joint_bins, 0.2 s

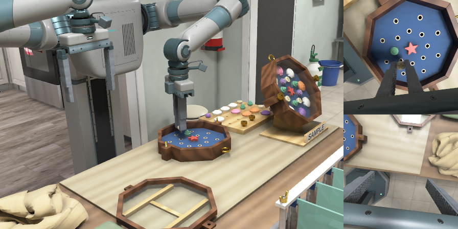R joints 112 69 -93 122 -74 101 -126, 463 -381 266, 0 0 -100, 0 -100 0, 128. L joints 100 5 -110 101 -83 70 -18, 512 -76 78, -1 1 -100, 93 -37 -1, 20. Torso joints 653. Base. Camera 1359 -962 566, -66 66 -34, 72 69 -5

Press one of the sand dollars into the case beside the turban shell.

128 128 128 128 128 128 128 255 128 128 128 129 126 127 128 21 128 128 128 128
